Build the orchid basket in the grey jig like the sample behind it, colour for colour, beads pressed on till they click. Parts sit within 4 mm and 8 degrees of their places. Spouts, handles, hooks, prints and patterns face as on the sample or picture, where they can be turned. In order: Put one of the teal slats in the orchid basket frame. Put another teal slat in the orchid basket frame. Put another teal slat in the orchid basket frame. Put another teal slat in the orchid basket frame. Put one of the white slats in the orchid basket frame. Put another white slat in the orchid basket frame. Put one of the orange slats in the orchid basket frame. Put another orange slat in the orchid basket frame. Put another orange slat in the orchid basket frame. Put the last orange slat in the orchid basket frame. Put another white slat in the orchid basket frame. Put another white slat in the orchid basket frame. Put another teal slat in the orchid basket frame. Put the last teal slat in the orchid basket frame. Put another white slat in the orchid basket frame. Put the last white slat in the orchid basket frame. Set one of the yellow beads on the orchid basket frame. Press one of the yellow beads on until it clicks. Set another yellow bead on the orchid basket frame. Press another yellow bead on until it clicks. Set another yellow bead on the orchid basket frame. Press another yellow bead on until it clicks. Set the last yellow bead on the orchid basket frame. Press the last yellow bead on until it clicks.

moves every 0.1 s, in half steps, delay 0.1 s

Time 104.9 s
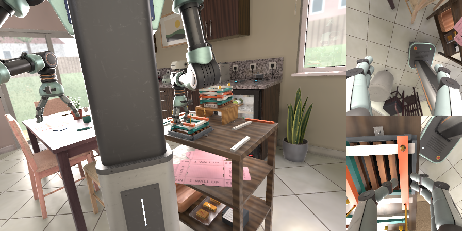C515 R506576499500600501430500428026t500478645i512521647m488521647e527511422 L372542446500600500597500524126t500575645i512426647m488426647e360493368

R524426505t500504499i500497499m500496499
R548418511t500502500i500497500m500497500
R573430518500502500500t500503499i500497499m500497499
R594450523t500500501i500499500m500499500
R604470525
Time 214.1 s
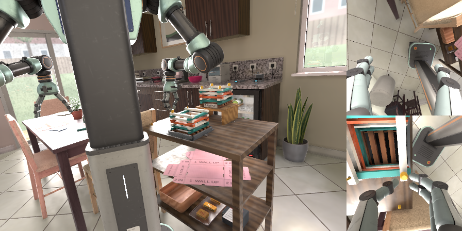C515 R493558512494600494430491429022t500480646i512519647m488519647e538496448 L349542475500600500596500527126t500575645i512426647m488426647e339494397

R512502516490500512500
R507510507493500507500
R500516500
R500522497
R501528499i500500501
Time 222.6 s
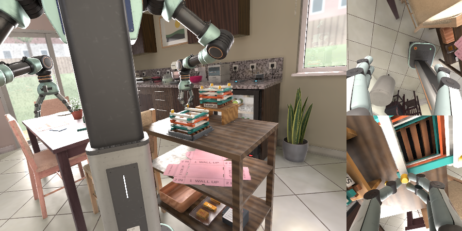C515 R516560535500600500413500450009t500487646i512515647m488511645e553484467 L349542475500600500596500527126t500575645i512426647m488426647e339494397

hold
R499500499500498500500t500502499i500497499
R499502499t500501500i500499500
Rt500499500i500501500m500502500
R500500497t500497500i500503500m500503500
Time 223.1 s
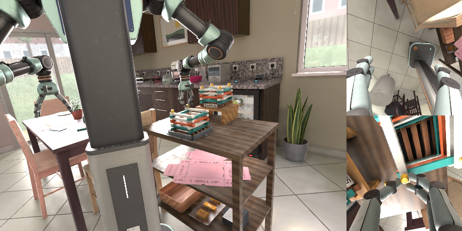C515 R516561535500600500414500449010t500486646i512515647m488511645e553484466 L349542475500600500596500527126t500575645i512426647m488426647e339494397

Rt500496500i500504500m500505500
Rt500494500i500505500m500505501
Ri500502500m500505501
R499496499i500501499
R500488500497500506500
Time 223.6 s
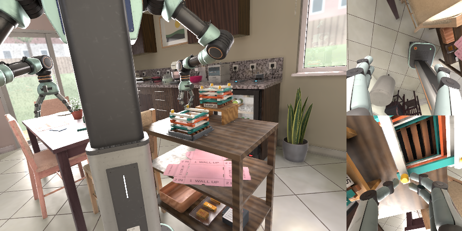C515 R516561535500600500414500449022t500480646i512520647m488517646e553484466 L349542475500600500596500527126t500575645i512426647m488426647e339494397

R504480502492500512500m500502501
R512480508489500518500
R519486515488500519500m500501500
R519496518489500518500
R515502513492500515500i500499500
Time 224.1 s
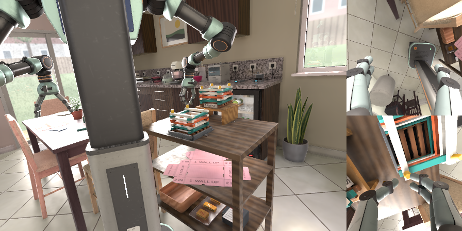C515 R519557537487599492415484450023t500479646i512520647m488519647e558476472 L349542475500600500596500527126t500575645i512426647m488426647e339494397

R508510506
R501516501
R500522497
R500528497i500500501
R501534499i500501503
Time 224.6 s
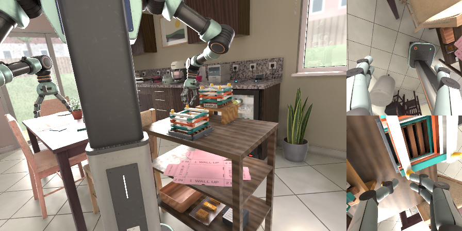C515 R520559538481597489416478450022t500479646i512518644m488519646e557478474 L349542474500600500596500527126t500575645i512426647m488426647e339494397

R506538500i500503505
R507538502i500502506
Ri500504508
Ri500505509
Ri500506510
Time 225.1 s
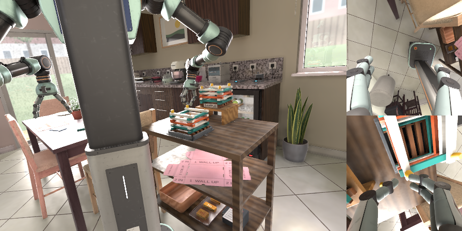C515 R519559538480597488416477450022t500479646i512517641m488519646e555481474 L348542474500600500596500527126t500575645i512426647m488426647e339494397

R508530500503502497500
R504498502501502499500i500507510
R500464503501502499500i500508510
R494452505500508497500i500508506
R498448513500516494500i500499498
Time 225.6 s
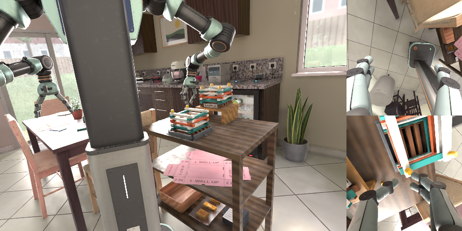C515 R519554539481597487416477452025t500479646i512524652m488519646e558476475 L349542475500600500596500527126t500575645i512426647m488426647e339494397

R503450527499526493500i500496496
R505446547499534490500i500496495
R512450570498540489500i500498497
R516460586498544489500
R517464593498546489500
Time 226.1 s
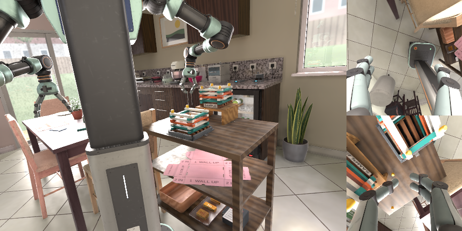C515 R521541552485598491404484479023t500479646i512519647m488519646e559473483 L349542475500600500596500527126t500575645i512426647m488426647e338494397

R517464596499548487500
R515466594501548489500
R515468591501546489500
R515466591501546489500
R515466594503548489500
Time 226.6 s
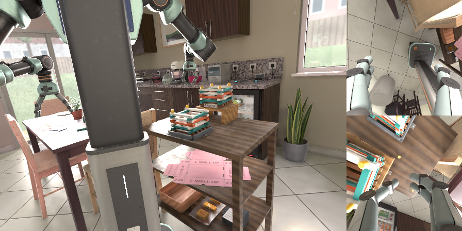C515 R526532579491599494403493524023t500479646i512519647m488519646e541484501 L349542475500600500596500527126t500575645i512426647m488426647e339494397

R515468594503548489500
R517470590505546490500
R516472583505542490500
R515476570503536492500
R510482553503526494500
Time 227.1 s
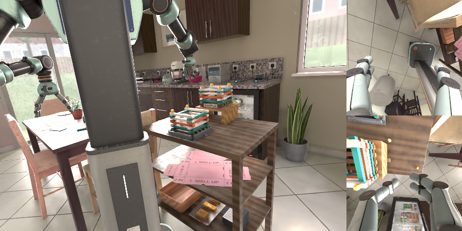C515 R530524603498600498422499562023t500479646i512519647m488519646e523477524 L349542475500600500596500527126t500575645i512426647m488426647e339493397

R508488536504516496500
R506494519504510496500
hold
hold
hold
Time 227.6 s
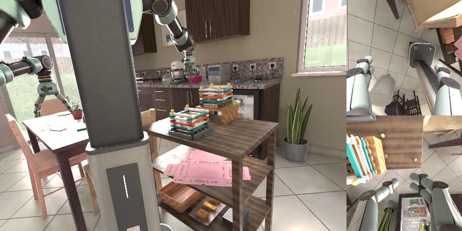C515 R532523611500600500429500571023t500479646i512519647m488519646e518468532 L349542475500600500596500527126t500575645i512426647m488426647e338493397

hold
hold
R497498497
R497496494
hold
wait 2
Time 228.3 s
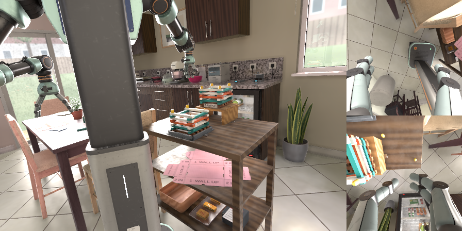C515 R531522610500600500429500570023t500479646i512519647m488519646e518469531 L349542475500600500596500527126t500575645i512426647m488426647e338493397

B501501500
B509505499
R499498499 B522512498
B533518496
B538521496
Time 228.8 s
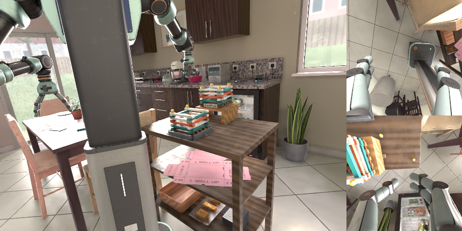C515 R529522613500600501429499571023t500479646i512519647m488519646e515469535 L346541479499600500596501526126t500575645i512426647m488426647e335494400

B533518497
B519511498
hold
hold
hold
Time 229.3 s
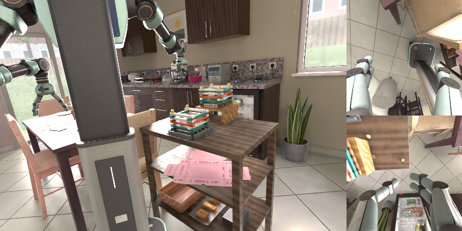C515 R518523625501600500430501571023t500479646i512519647m488519646e505470545 L334543492501600499597500526126t500575645i512426647m488426647e323493412

hold
hold
hold
hold
hold
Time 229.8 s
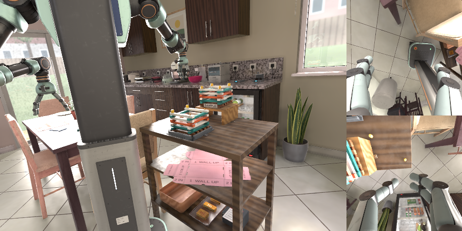C515 R520523624501600500430500571023t500479646i512519647m488519646e505469545 L335542491500600499597500526126t500575645i512426647m488426647e325494412

hold
hold
R502500496 L500500497
R496508501e496504504 L497508503e503514506
R494518503e497516503 L497520503e501522504
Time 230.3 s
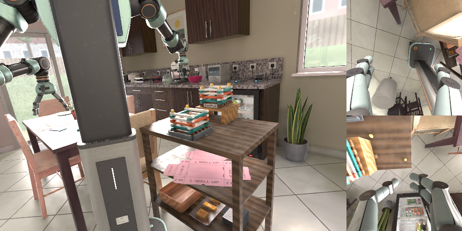C515 R520523623500600500430500572023t500479646i512519647m488519646e505469545 L336542490500600500597500526126t500575645i512426647m488426647e324493412

R497526500e499528501 L497528500e499530501
R500532497e499536501 L500534497e500538500
R500542494e499542501 L502542496e506546500
R500548494e497542500 L502550496e513550499
R500548497e497540503 L500548497e511548501
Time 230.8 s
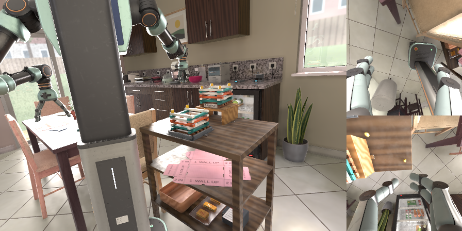C515 R520533623500600500430500571023t500479646i512519647m488519646e505477545 L336552490500600500597500526126t500575645i512426647m488426647e325502412

R499542499e497540503 L499542499e504544502
R499538499e499540501 L499540499e500542503
R500536497e499538501 L499538499e500542503
R500536497e499538501 L500538497e499542501
R500538497e499540501 L500538497e499542501
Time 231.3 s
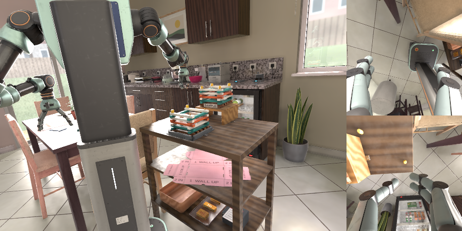C515 R520545623500600500430500571023t500479646i512519647m488519646e505489545 L336565491500600500597500526126t500575645i512426647m488426647e326514412

R500540497e499540501 L500542497e501544501
R500540497e499540501 L499542499e504544502
R500538497e499540501 L499540499e501544501
R497538497e499540501 L500538497e500542503
R497536497e499540501 L500538497e499542501
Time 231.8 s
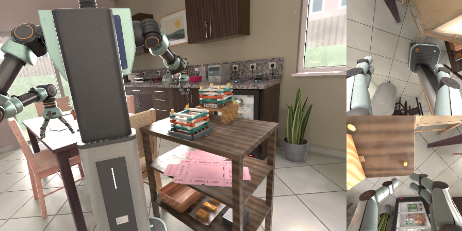C515 R520556623500600500430500571023t500479646i512519647m488519646e505500545 L336576490500600500597500526126t500575645i512426647m488426647e326526412

R500538497e499540501 L500538497e499542501
R500538497e499540501 L499540499e500544503
R500542497e499540501 L499542499e503544503
R500540497e499540501 L500542497e501544501
R500538497e499540501 L500540497e500542503
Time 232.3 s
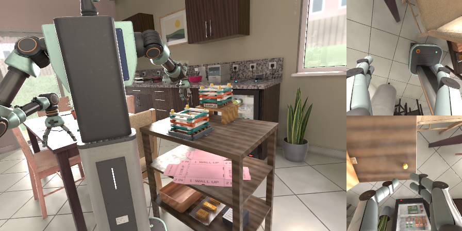C515 R520568623500600500430500572023t500479646i512519647m488519646e505512545 L336587490500600500597500526126t500575645i512426647m488426647e326537412

R500538497e499540501 L500540497e501544501
R500538497e499538501 L499538499e500542503
R500538497e499538501 L499538499e500542503
R499534499e499538501 L499534499e497540503
R499526499e500536503 L500528497e490536504
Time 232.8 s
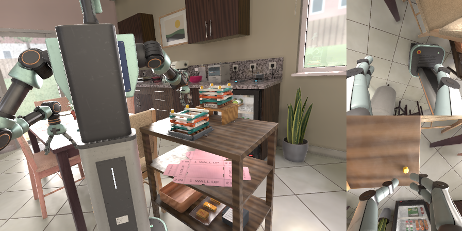C515 R520579623500600500430500571023t500479646i512519647m488519646e505523545 L336599490500600500597500526126t500575645i512426647m488426647e326548412

R500516497e500528503 L500518497e490526504
R500506497 L501508499e496514504
Le501504501
L499500499
hold
hold
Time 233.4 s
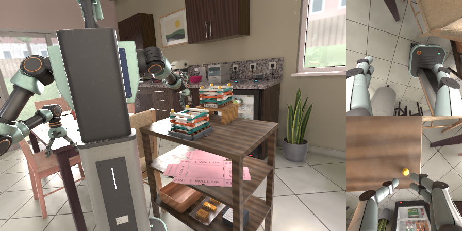C515 R520582623500600500430500572023t500479646i512519647m488519646e505529545 L336602490500600500597500526126t500575645i512426647m488426647e324554412

R496518498500498500500
R493534501
R496536501500498500500
R499530499
R500522497
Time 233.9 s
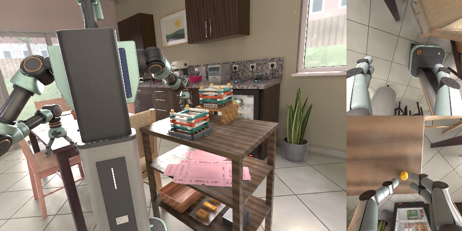C515 R519588624500600500429500571023t500479646i512519647m488519646e503529546 L336602491500600500597500526126t500575645i512426647m488426647e324554412

R500518497t500504500i500496500m500496500
R500508497t500504499i500498500m500498500
R500502497t500503500i500497500m500498500
R500500497t500503499m500498499
Rt500504499i500497499m500497499
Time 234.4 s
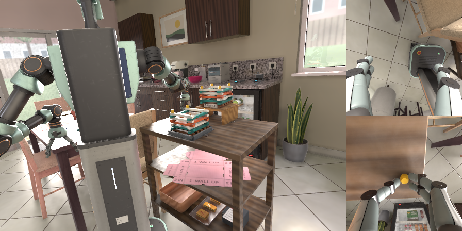C515 R519593624500600500429500570017t500483645i512517647m488517646e503529546 L336602490500600500597500526126t500575645i512426647m488426647e324554412

Rt500504500i500495500m500496500
Rm500497501
Rt500498501i500501500m500497501
Rt500502499i500498499m500500499
Rt500504498i500497498m500500499
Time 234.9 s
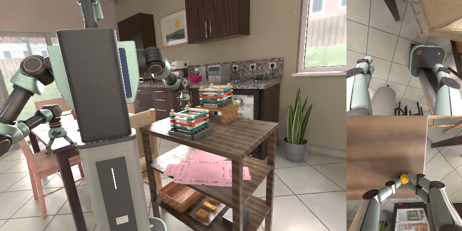C515 R519593624500600500429500570012t500485646i512515647m488513647e503529546 L336602490500600500597500526126t500575645i512426647m488426647e324554412

Rm500500499
Rt500504499i500495499m500499500
hold
hold
hold
L500498497
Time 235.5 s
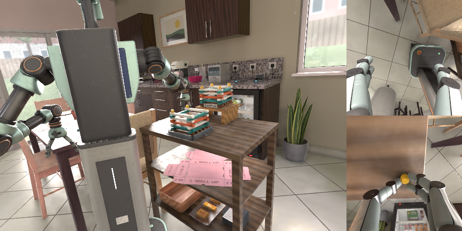C515 R519593624500600500429500570010t500487645i512515647m488512646e503529546 L336602490500600500597500526126t500575645i512426647m488426647e324554412

R499492499e498488504 L500494497e501494501
R500482497e498478504 L500484497e503484500
R500472497e499468501 L499472499e503474500
R500462497e499460501 L499462499e501466501
R500452497e499456501 L500454497e497458503
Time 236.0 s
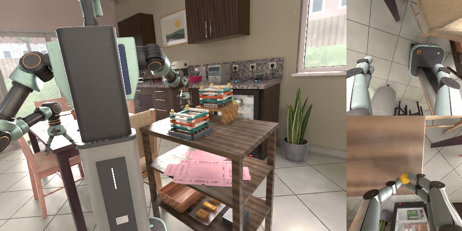C515 R519589624500600500429500571010t500487645i512515647m488512646e502526546 L336598490500600500597500526126t500575645i512426647m488426647e324550412

R499444496e501456501 L500446497e487452504
R499446496e501456501 L499448499e490454504
R500454497e499454501 L499456499e500458503
R500456497e500454503 L500456497e501458501
R500452497e500452503 L500454497e499458501
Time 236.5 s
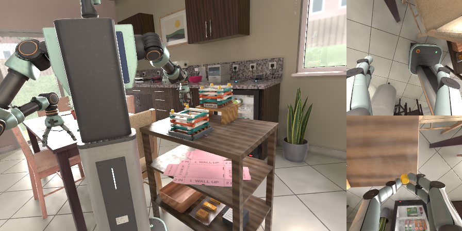C515 R519575624500600500429500571010t500487645i512515647m488512646e503514546 L336584490500600500597500526126t500575645i512426647m488426647e322538413

R500454497e500454503 L500456497e500460503
R500456497e499454501 L500458497e504462502
R500458497e499454501 L499458499e504460502
R500454497e499454501 L499454499e500458503
R497452497e499454501 L500454497e499458501
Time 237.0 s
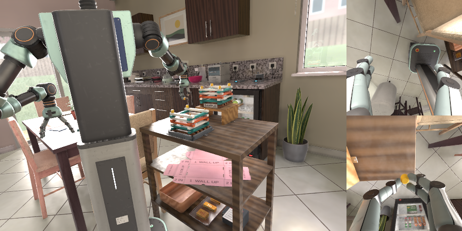C515 R519563624500600500429500571010t500487645i512515647m488512646e503502546 L336573490500600500597500526126t500575645i512426647m488426647e322526413

R499454499i500494498m500499500e499454501 L500458497e503460500
R500458497e499456501 L500458497e501460501
R500456497e499456501 L500458497e500462503
R500456497e499456501 L499458499e501462501
R500456497e499456501 L499458499e503460503
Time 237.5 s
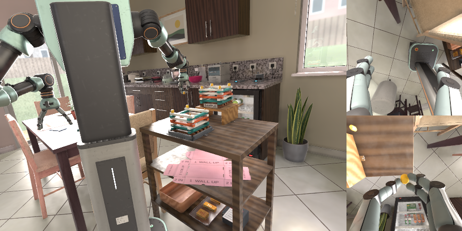C515 R519552624500600500429500570009t500487645i512515647m488511646e503491546 L336561490500600500597500526126t500575645i512426647m488426647e322514413

R499460496e499456501 L500460497e504462502
R499464496e497456503 L500466497e510466499
R500472497e496458504 L500474497e516472499
R500484497e497474503 L500486497e510486499
hold
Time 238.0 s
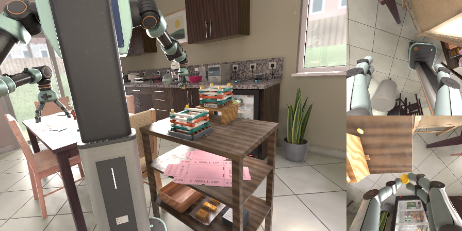C515 R519543624500600500429500571009t500487645i512515647m488511646e503479546 L336552490500600500597500526126t500575645i512426647m488426647e324504412

hold
hold
hold
hold
R491498478
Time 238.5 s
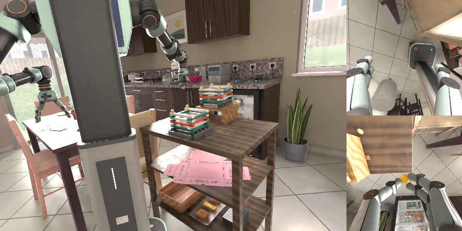C515 R519543624500600500429500570009t500487645i512515647m488511646e502479546 L336552490500600500597500526126t500575645i512426647m488426647e324503412

R478500458
R470504441
R465506429500498500500
R460508420499496501500
R455508414500494503500 L499498499
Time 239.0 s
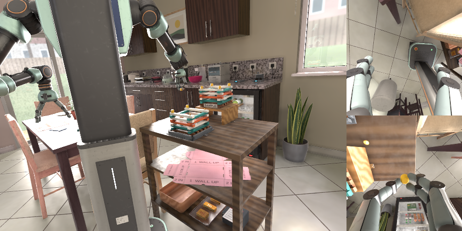C515 R512545610501600500428500570009t500487645i512515647m488511646e508493533 L336552490500600500597500526126t500575645i512426647m488426647e324503412

R455508411501494501500
R455508409500492500500
R456506407499492501500
R458506409499494501500
R459506407499494501500
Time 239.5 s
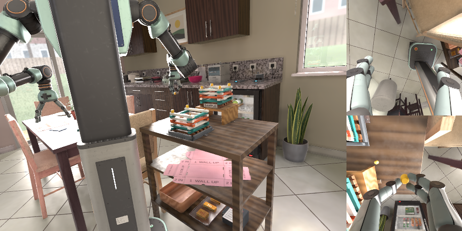C515 R500547586501600501424500565009t500487645i512515647m488511646e518503512 L336552490500600500597500526126t500575645i512426647m488426647e324504412

R460504409499494501500
R464504416
R468506426
R478504452
R490502477
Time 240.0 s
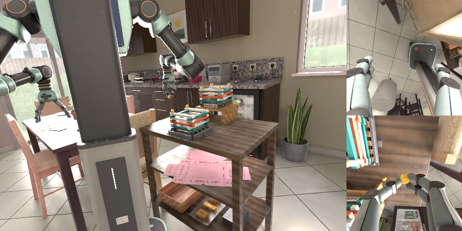C515 R490549564500600500422500563009t500487645i512515647m488511646e525506495 L336552490500600500597500526126t500575645i512426647m488426647e325504412

hold
hold
hold
hold
B499500500
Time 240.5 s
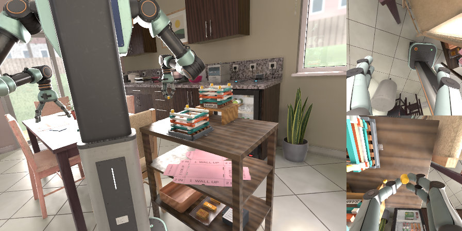C515 R490550563500600500422500563009t500487645i512515647m488511646e525506493 L336552491500600500597500526126t500575645i512426647m488426647e325504413

B493495496
B481487488
R506498495501500501500 B469480481
B458474475
B453470472
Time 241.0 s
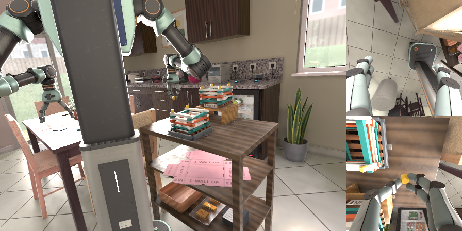C515 R501550553500600500425501566009t500487645i512515647m488511646e534505484 L345553487500600499598500521126t500575645i512426647m488426647e330503409

B451469471
B454471472
B459474475
B470481481
B481488488
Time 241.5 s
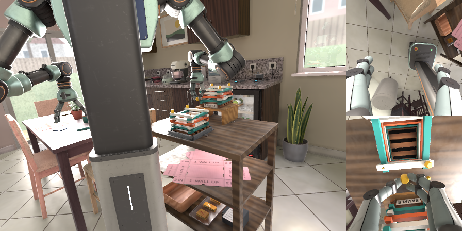C515 R535549523499600500432499573009t500487645i512515647m488511646e558505452 L372552473499600500599500512126t500575645i512426647m488426647e348504399

hold
hold
hold
hold
hold
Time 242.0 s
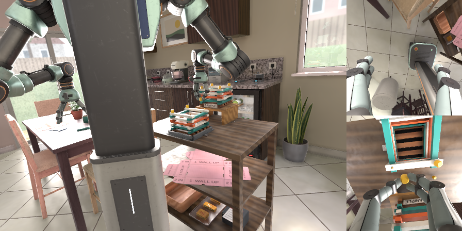C515 R537550520500600500433500574009t500487645i512515647m488511646e562506445 L374552473500600499599500510126t500575645i512426647m488426647e351504397

hold
hold
hold
hold
hold
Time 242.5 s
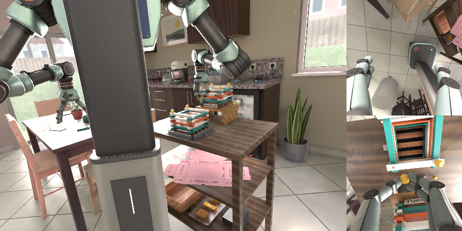C515 R538549519500600500433500574009t500487645i512515647m488511646e562505445 L374552472500600500599500510126t500575645i512426647m488426647e351504397

R480504472
R460510441500498500500
R446516420500496500500
R441518411500494500500
R441518408500494500500
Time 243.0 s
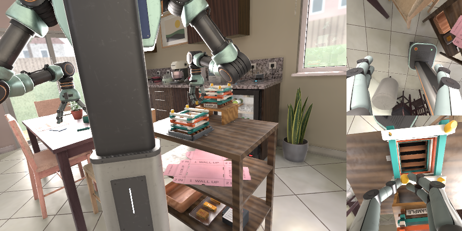C515 R529552507500600500431500573009t500487645i512515647m488511646e559508436 L374552472500600500599500510126t500575645i512426647m488426647e351504397

R446518411500494500500
R459514432
R474510453
R488506475
hold
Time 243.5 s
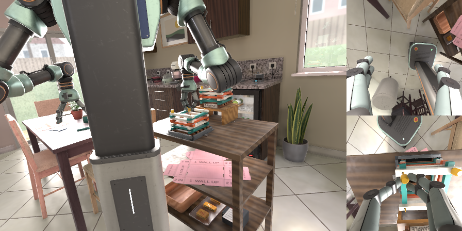C515 R518556488500600501429500570009t500487645i512515647m488511646e543513415 L374552472500600500599500510126t500575645i512426647m488426647e351504397

R500500500499500501500
hold
hold
R501498499
hold
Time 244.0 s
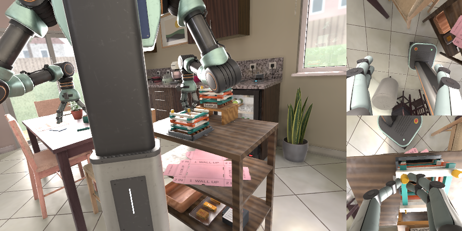C515 R517557488500600500429500570009t500487645i512515647m488511646e542513414 L374552472500600500599500510126t500575645i512426647m488426647e351504397

R501500499
R504504499
R504508499
R501510499
R501510499
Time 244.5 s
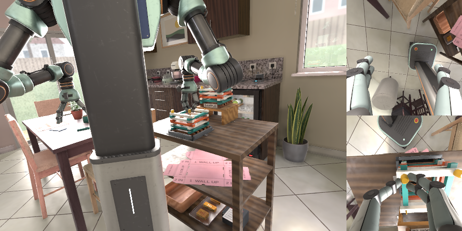C515 R518558488500600500429500570009t500487645i512515647m488511646e543513414 L374552472500600500599500510126t500575645i512426647m488426647e351504397

R501510499
R501508499
hold
hold
hold
hold
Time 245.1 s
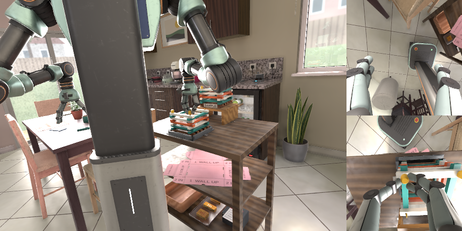C515 R518560488500600500429500570009t500487645i512515647m488511646e542513413 L374552472500600500599500510126t500575645i512426647m488426647e351504397

hold
hold
R503500500
hold
hold
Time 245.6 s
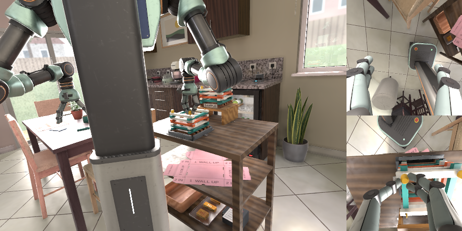C515 R518560488500600500429500570009t500487645i512515647m488511646e543513413 L374552472500600500599500510126t500575645i512426647m488426647e351504397

hold
R500500497t500501500i500497499
R497500497501502499500t500501500i500499500
R499500499t500499500i500502500m500502500
R499500499500500500500t500497500i500503500m500503500
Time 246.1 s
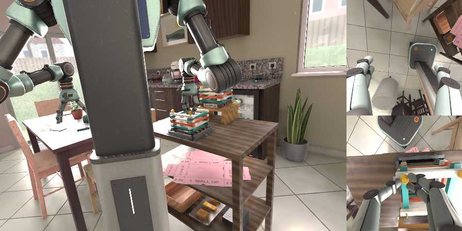C515 R518560488500600500430500571010t500486646i512515647m488511646e542513413 L374552472500600500599500510126t500575645i512426647m488426647e351504397

R501500499t500496500i500504500m500505500
Rt500495500i500504500m500505501
Rt500496500i500502500m500505501
R501496499
R503488500507500505500
